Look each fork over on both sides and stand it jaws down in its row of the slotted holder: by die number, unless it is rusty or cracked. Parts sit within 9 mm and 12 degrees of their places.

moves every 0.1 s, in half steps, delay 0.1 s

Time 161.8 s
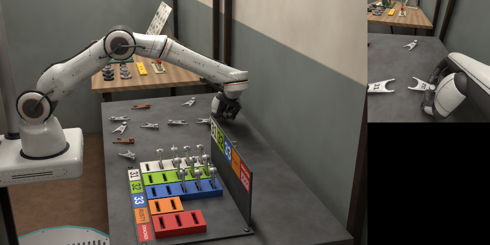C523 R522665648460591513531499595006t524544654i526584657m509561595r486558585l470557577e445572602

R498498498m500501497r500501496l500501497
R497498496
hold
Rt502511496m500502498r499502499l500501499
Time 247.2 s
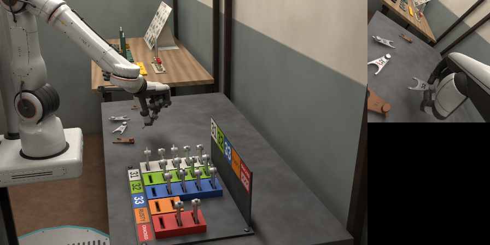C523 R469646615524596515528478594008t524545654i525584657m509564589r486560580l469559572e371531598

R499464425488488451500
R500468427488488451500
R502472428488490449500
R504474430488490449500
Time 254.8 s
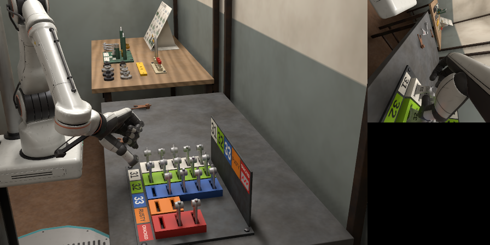C523 R460644544559579516492487599029t523531655i523602657m509562605r486557593l470556584e385536574

R489512600501514545500
R490516602501516545500
R491518600501516545500
R493518595502514542500
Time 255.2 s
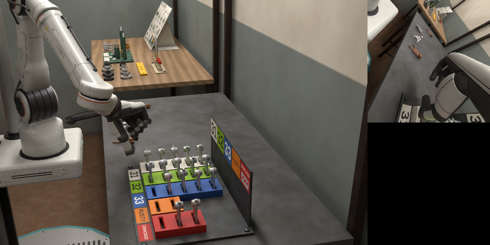C523 R456648565530595509509488599029t523531655i523602657m509562605r486557593l469556584e380532589

R493520597503514544500
R494522595503514544500
R494522593505512544500
R492520591506514542500
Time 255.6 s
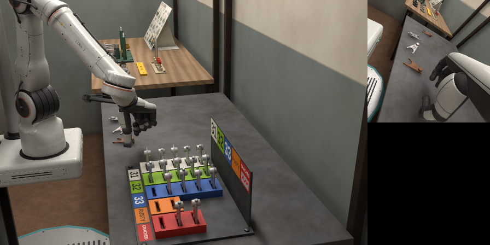C523 R453653585497600507523494597029t523531655i523602657m509562605r486557593l469556584e380532592

R490518582505514538500
R490518561505512527500
R491518536505508517500
R495510515
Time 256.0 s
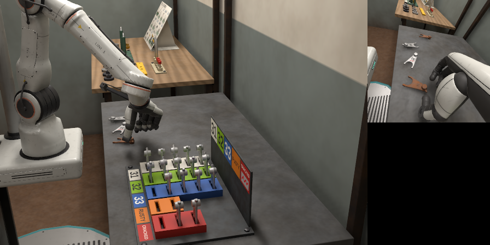C523 R449657603470595510533501594029t523531655i523602657m509562605r486557593l469556584e387533592

hold
hold
R498500500
Rt500503499i500497499
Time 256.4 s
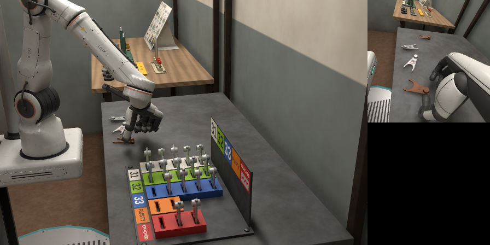C523 R448658605467594512534500594029t523531655i523602657m509562605r486557593l469556584e388533591

R495508503502502500500t501505499i501495499
R491516504
R489524504502502498500t501506500i501495500
R489528504i500495500
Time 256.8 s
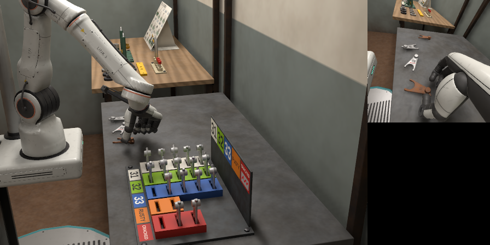C523 R447660605468594513535499594023t524535654i524597656m509562605r486557593l469556584e389533591

R488524502t500504500
R494518501i500495500
R496508501t500502500i500495500
R498502500t500502500
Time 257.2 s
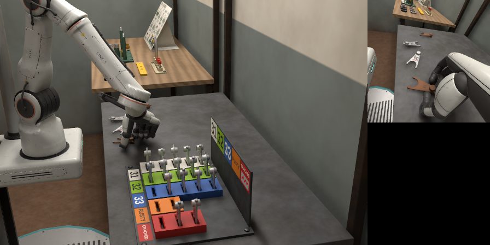C523 R445665606468594514536498593016t524540654i524592656m509562605r486557593l469556584e391534590

Rt500503500i501495500
Ri501495500
Rt500503501
Rt500504501i499500500
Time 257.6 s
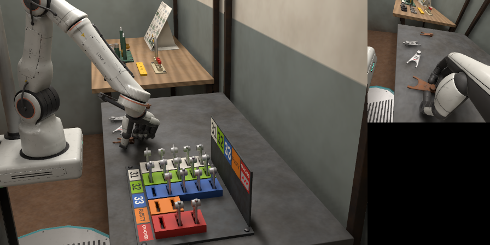C523 R445665606469594513536499593010t525542654i525587656m509562605r486557593l469556584e390534590

Rt500502499i500497498r500500499
Rt500506497i501493496m500500496r500500496l501501497
Rt500509496i502489495l501501496
Rm500500495r500500496
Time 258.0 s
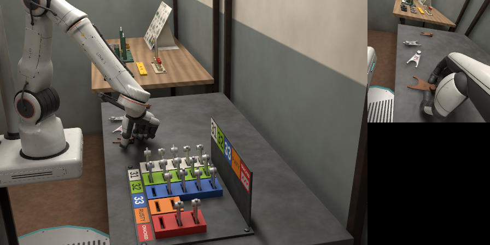C523 R445666606469594513536499593008t525544654i525585656m509562604r486557592l470556584e390534590

Rm500500495r500500496l501501497
Rt501510497i502490496r500500496l501501497
Rm500500496r500501496l501501497
Rt501511496m500500496r500501496l500501497
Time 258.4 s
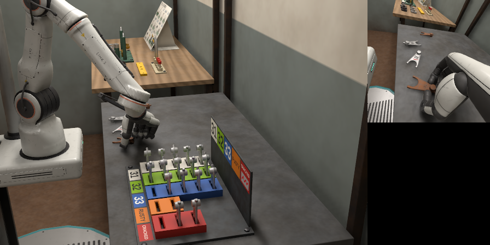C523 R445666606469594513536499593007t525544654i526584656m509562597r486557587l470557579e390534590

R500498500m500500496r500501496l500500497
R501484496500500498500m500500496r499501496l500501497
R501468485499500494500t500509497i501491497m500501496r499501497l500501497
R503454465496498478500t500506498i500495498r499501497
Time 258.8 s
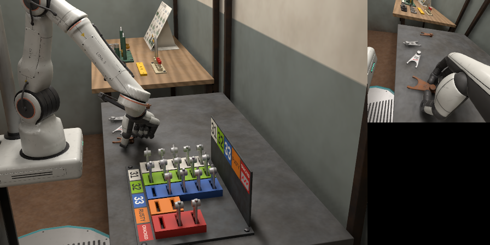C523 R445664606469594513536499593007t525544654i526584656m509562593r486558582l470558575e389534591

R505448444493496463500t501505498m500501497r500502498l500501498
R506450429491496453500t501506498i501494497m500501499
R507460423490496451500t501508498i501493497r500502499
R508470419488496451500t501509497i502492496
